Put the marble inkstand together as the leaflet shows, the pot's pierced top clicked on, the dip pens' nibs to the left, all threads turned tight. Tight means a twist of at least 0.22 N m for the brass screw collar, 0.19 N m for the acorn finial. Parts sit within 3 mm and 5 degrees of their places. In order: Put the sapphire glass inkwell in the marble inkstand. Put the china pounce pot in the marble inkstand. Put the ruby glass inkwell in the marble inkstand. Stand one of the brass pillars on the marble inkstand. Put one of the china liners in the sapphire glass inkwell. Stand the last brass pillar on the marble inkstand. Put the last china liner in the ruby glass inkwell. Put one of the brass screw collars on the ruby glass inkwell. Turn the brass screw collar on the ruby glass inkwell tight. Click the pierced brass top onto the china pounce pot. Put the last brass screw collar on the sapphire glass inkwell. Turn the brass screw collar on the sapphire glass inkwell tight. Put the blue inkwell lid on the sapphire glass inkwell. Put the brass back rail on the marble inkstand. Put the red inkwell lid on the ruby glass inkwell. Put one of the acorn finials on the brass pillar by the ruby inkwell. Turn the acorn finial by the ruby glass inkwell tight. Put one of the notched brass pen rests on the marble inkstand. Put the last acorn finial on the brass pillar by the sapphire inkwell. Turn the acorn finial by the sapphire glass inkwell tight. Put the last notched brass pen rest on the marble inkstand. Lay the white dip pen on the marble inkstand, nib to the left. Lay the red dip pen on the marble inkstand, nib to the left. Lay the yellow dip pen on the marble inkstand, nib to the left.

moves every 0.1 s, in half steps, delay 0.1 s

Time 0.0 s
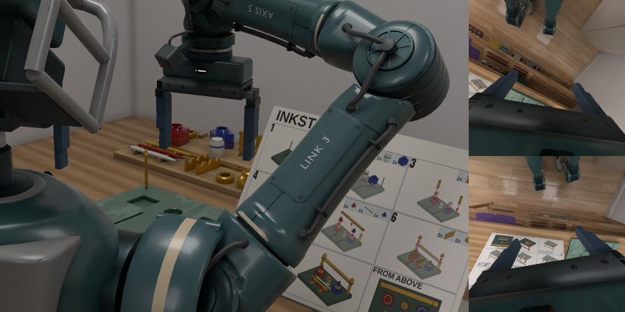C519 R493587499500600500406499533110e545547446 L427599518500600500406500533110e353558515

hold
R500496500 L500496500
R500484500e500484500 L500484500e500484500
R500468500e500466500 L500468500e500468500
R500454500e500456500 L500454500e500456500
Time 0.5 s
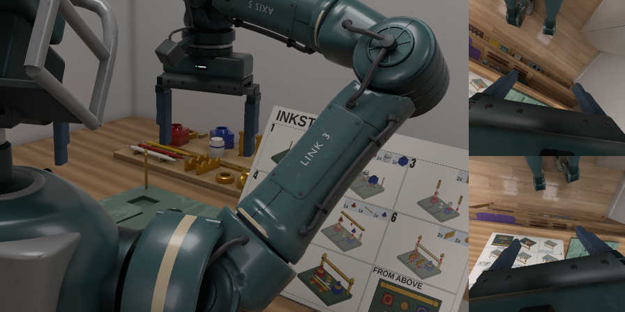C519 R493584499500600500406499533110e545544446 L427595518500600500406500533110e353555515

R500446500e498454500 L500446500e502454500
R500448500e498456500 L500448500e502454498
R500454500e498456500 L500454500e500456500
R500460500e500458500 L500460500e500458500
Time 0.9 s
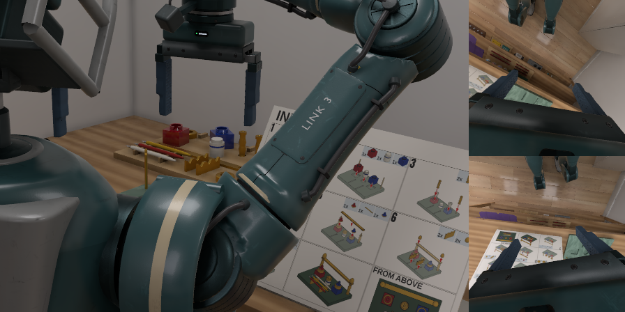C519 R493573499500600501406499533110e545534446 L427585518500600500406500533110e353546515

R500460500e500458500 L500460500e500458500
R500458500e500458500 L500458500e500458500
R500458500e500458500 L500458500e500458500
R500458500e500458500 L500458500e500458500
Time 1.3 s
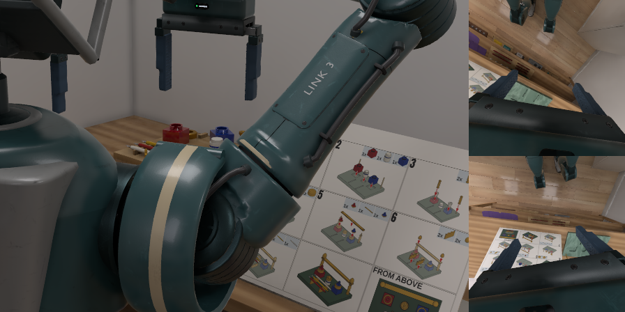C519 R493564499500600501406499533110e544526446 L427576518500600500406500533110e353537515

R500466500e502460500 L500466500e498460502
R500480500e504468499 L500480500e498470502
hold
hold
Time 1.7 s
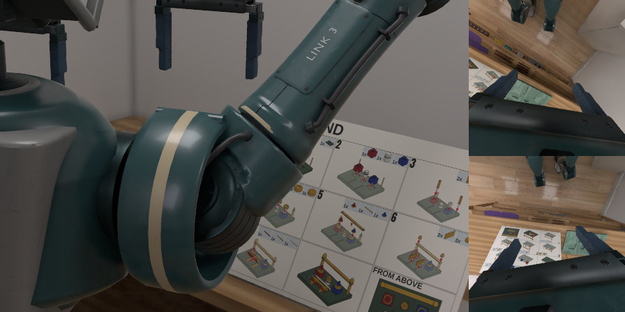C519 R493560499500600501406500533110e545519446 L427571518500600500406500533110e353531515

L500500500
hold
hold
L500500502500498500500
L503500514500492498500
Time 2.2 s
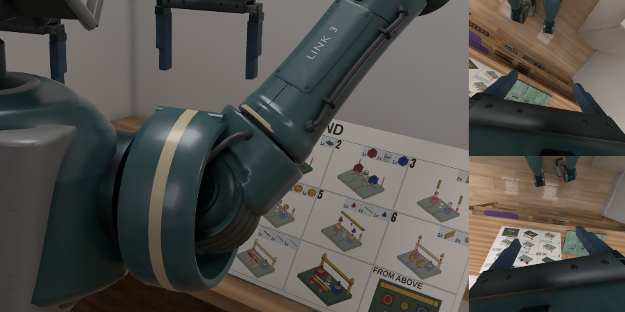C519 R493560499500600500406499533110e545519446 L427572518500600500405500533110e353531515

L508500535499482496500
L511500559499468496500
L512504585499452496500
L507510609499440496500e514522526
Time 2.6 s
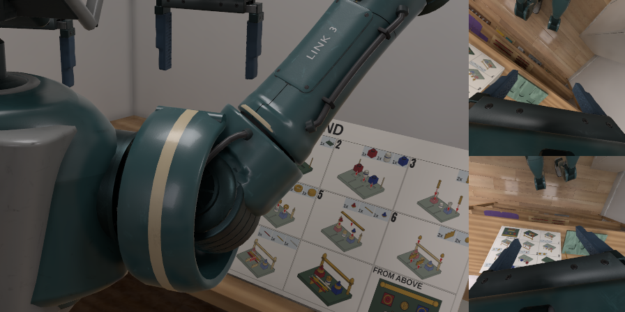C519 R493560499500600501406499533110e545519446 L429572529503600499401503511110e354532517

L495520628501430496500e515530530
L480534643502420500500e515534530
L463546651503414503500e517534529
L447556651504410507500e518536529
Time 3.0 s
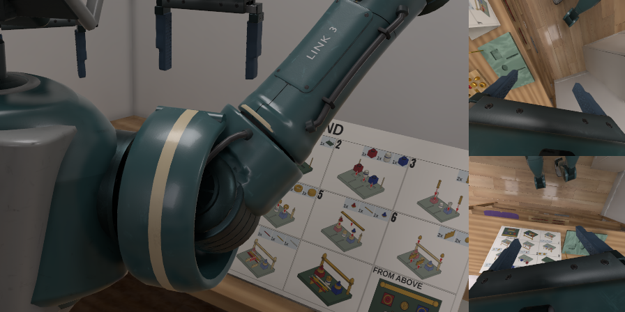C519 R493560499500600501406499533110e545519446 L425578558503600501410503457110e358539523

L427564645506410511500e516536527
L413568629507414515500e513536524
L405566610508420517500e513534522
L407560590510430518500e512534520
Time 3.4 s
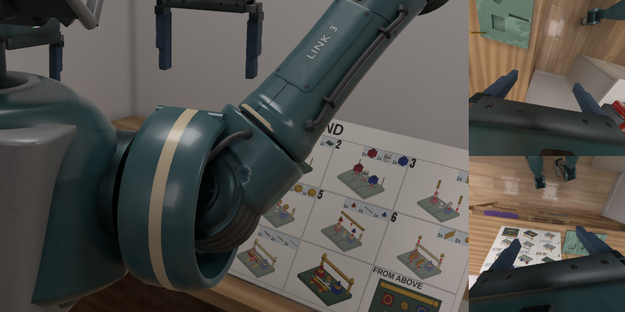C519 R493560499500600501406499533110e545519446 L408591584492600503451499413110e361546529

L415550570510440518500
L429538548508454517500
L449526529506470511500
L472514514503484505500
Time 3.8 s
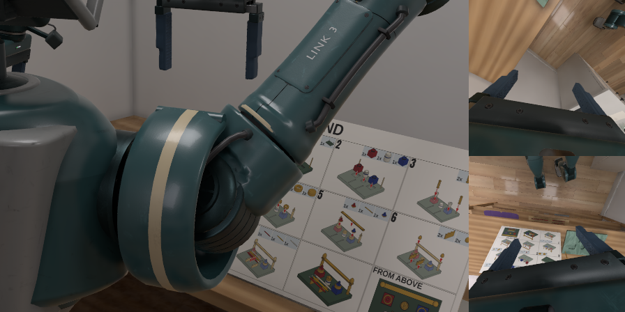C519 R493560499500600500406499533110e545519446 L394600595481598502484499401110e363551531

L489504506
hold
hold
hold
B500501499
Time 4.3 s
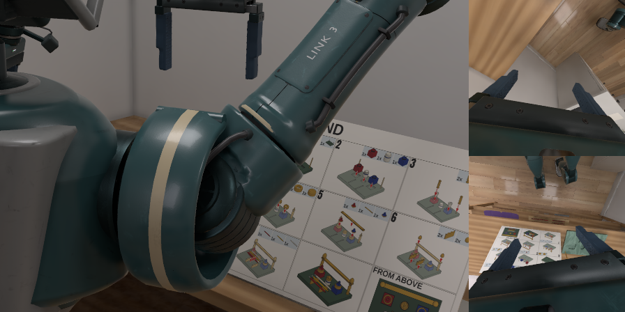C519 R493560499500600500406499533110e545519446 L392600596480598502486500401110e363551531

B501503493
B502507484
B504512474
B505517465
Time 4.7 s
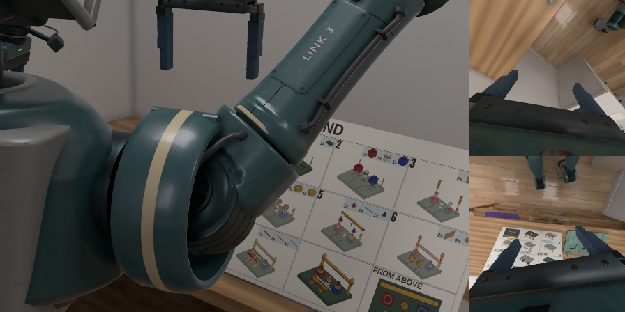C519 R494560498500600501407499537110e543519444 L397600599480598503482500402110e365551536

B507521456
B508524448
B509527441
B510530434
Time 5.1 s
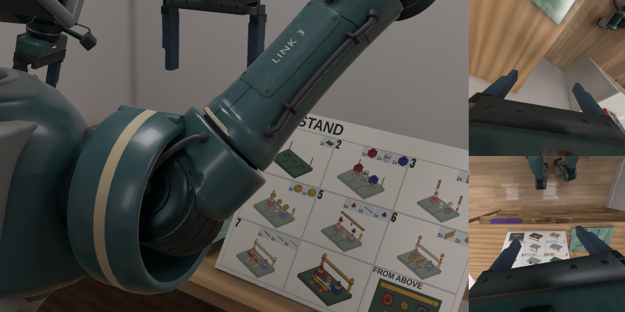C519 R495560496500600501413499550110e536519435 L414600610480598506468500405110e373551552

B512533428
B513535424
B513537420
B513538417
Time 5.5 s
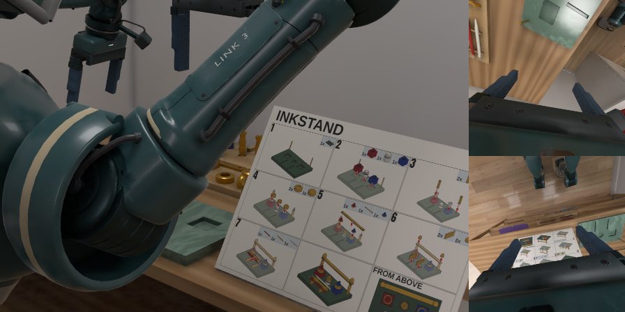C519 R496560492500600501426499568110e523519423 L442600621482598510448499414110e390551573

B514538416
B515539415
B514539416
B513537419
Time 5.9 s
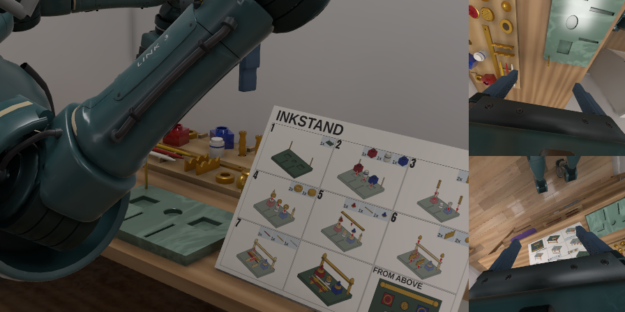C519 R497560488500600501445499583110e506519414 L475600626485598514429499429110e413551592

B513536421
B512534425
B511532431
B510529438
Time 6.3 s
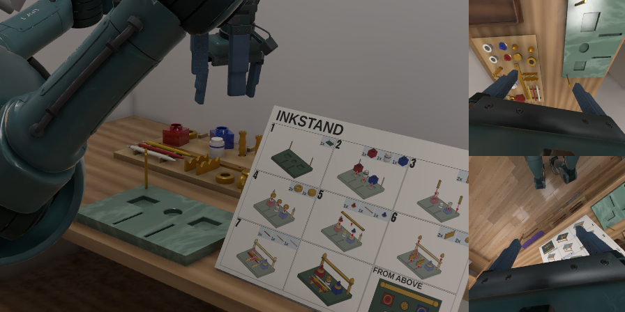C519 R496560484500600501464499593110e489519410 L505600623489598517415499447110e437551604

B509526444
B508522451
B506518460
B504514470
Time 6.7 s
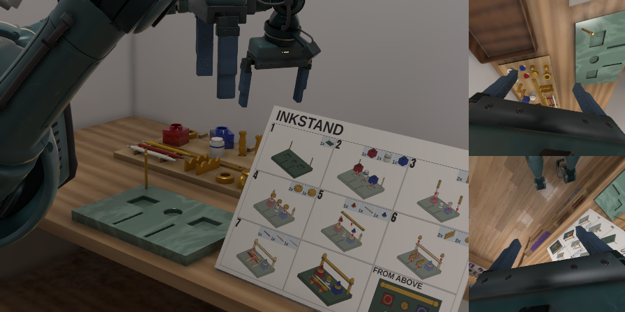C519 R495560481500600501478499598110e478519409 L525600618491598518409499459110e454551608

B502510479
B501505488
B500504496
B498508500
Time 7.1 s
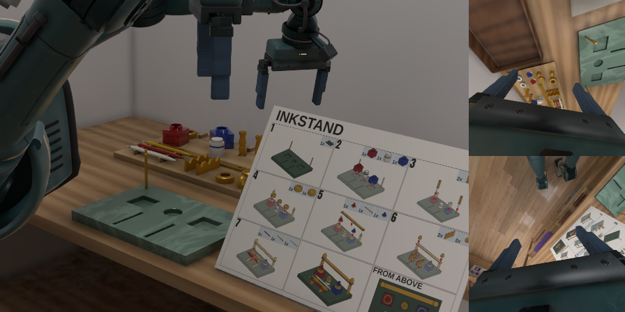C519 R495560480500600501482499598110e475519409 L530600616492598519407500463110e459551609

B496516501
B494523500
B493529500
B492532500
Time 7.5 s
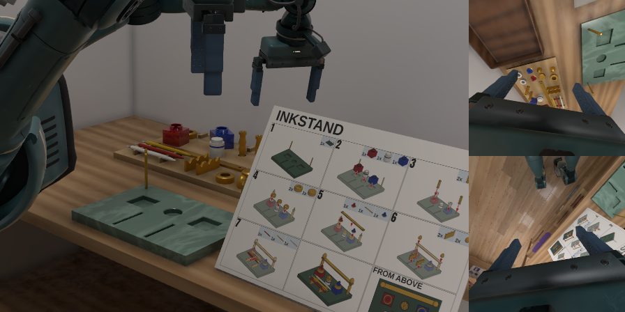C519 R491560488500600501482499598110e471519417 L526600624492598519407500463110e455551617

B492533500
B492530500
B493524500
B495517500
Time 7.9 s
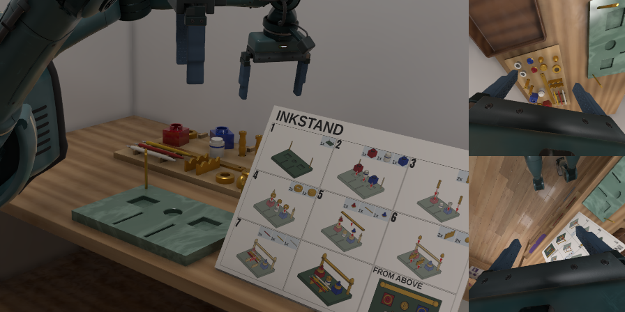C519 R486560501500600500482500598110e466519429 L520600636492598519407500463110e450551629

B498509500
hold
hold
hold
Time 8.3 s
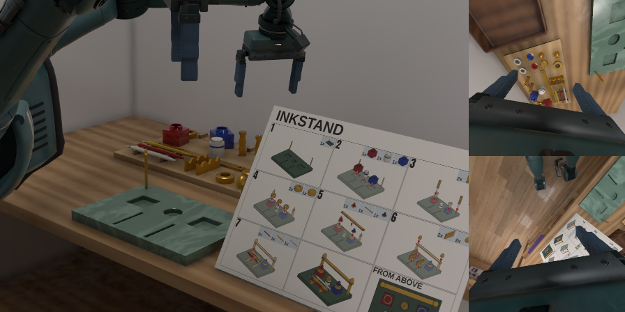C519 R485560502500600501482500598110e465519431 L520600638492598519407500463110e449551631

hold
hold
E504500
E523503
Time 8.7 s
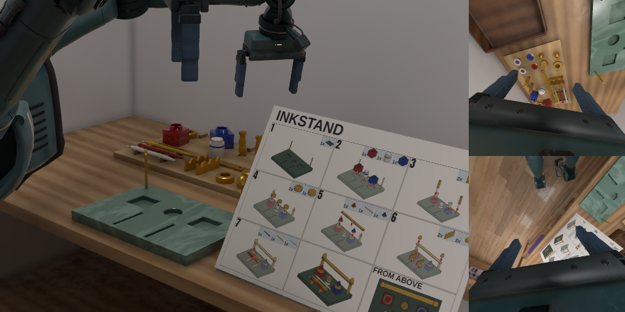C519 R485560502500600501482499598110e465519431 L520600638492598519407500463110e449551631

E554506
E588510
E611513
E617514
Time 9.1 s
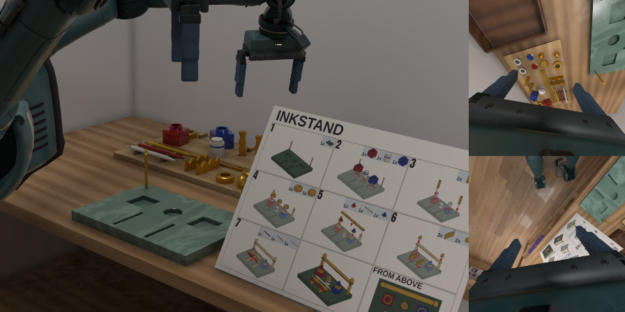C519 R485560502500600501482499598110e465519431 L520600638492598519407500463110e449551631

E603512
E571508
hold
hold
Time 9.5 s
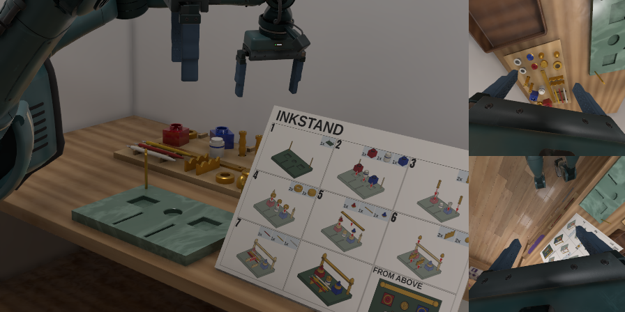C519 R485560502500600501482499598110e465519431 L520600638492598519407500463110e449551631

hold
hold
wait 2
L495508513498492497460
L490518531496482491460
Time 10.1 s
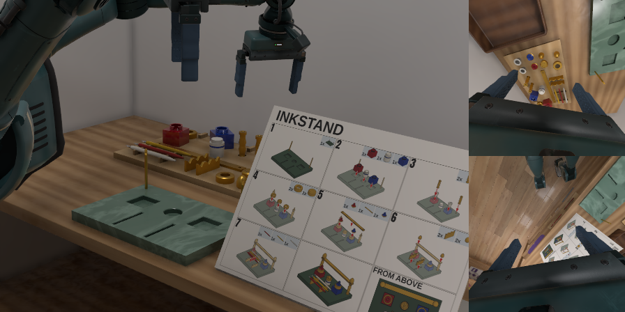C519 R485560502500600501482499598110e465519431 L520600638492598519407500463110e448552632

L482532558492466481460
L475544580488454475463
L469554596484444470500
L466558603486440469500
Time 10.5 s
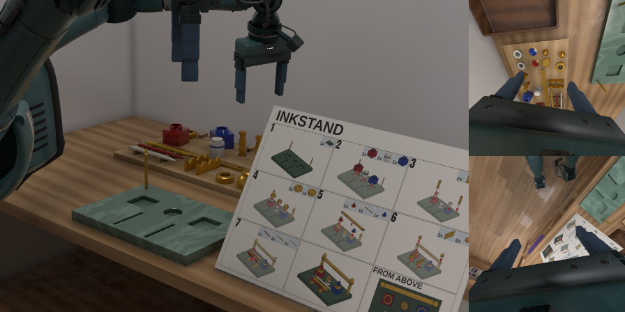C519 R485560502500600501482499598110e465519431 L515608652502599511421509439077e437558642

L466558606486438466500
L465558609486438466500
L466556610485438467500
L466556610485438467500
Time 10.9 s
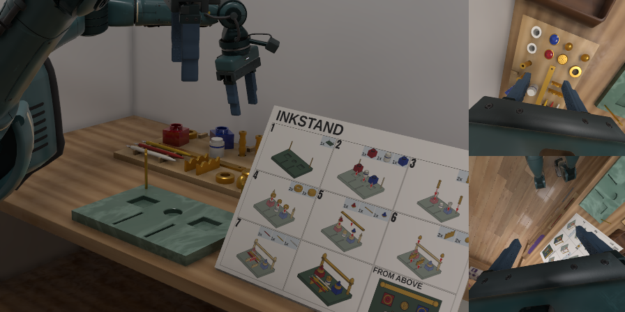C519 R485560502500600501482499598110e465519431 L508620674522597506459515410062e422566649

L466554610486438466500
L465554611486440466500e462528511
L467552607486442469500e476522504
L470546598488448472500
